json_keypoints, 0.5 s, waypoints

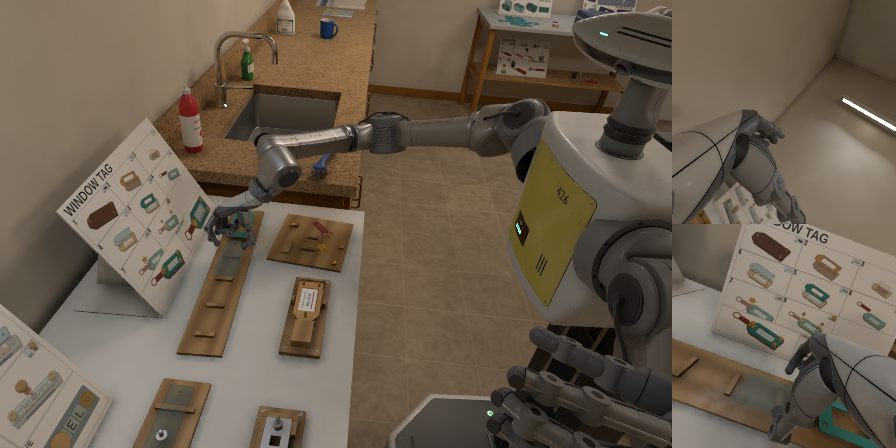R 726 -213 48, 5 29 -96, 99 -12 2, 32, tips 14 17 124, 16 84 125, 7 47 80, -10 43 71. L 341 427 492, 80 -60 3, -55 -75 -37, 104, tips 9 10 133, 25 -112 135, 7 -113 135, -11 -113 131. Base. Camera 508 642 765, -3 -80 -59, -100 -1 6
{"right": {"points": [719.6, -247.6, 162.9, 699.8, -210.2, 47.6, 751.6, -216.5, 48.5], "thumb": [14.0, 17.2, 124.2], "index": [16.5, 84.4, 125.4], "middle": [6.8, 46.7, 79.8], "ring": [-10.3, 43.4, 71.2]}, "left": {"points": [244.9, 498.6, 487.5, 307.1, 380.2, 468.9, 374.7, 473.2, 514.5], "thumb": [8.8, 9.9, 133.1], "index": [24.9, -112.5, 134.8], "middle": [6.5, -112.5, 135.3], "ring": [-11.4, -113.2, 131.3]}, "base": [0.0, 0.0, 0.000]}

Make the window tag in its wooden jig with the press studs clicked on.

{"right": {"points": [722.0, -235.6, 134.9, 702.3, -198.3, 19.6, 754.1, -204.7, 20.5], "thumb": [14.6, 17.0, 124.3], "index": [16.5, 84.5, 125.4], "middle": [6.8, 46.7, 79.9], "ring": [-10.3, 43.4, 71.3]}, "left": {"points": [245.0, 498.6, 487.5, 307.2, 380.2, 468.9, 374.8, 473.2, 514.4]}}
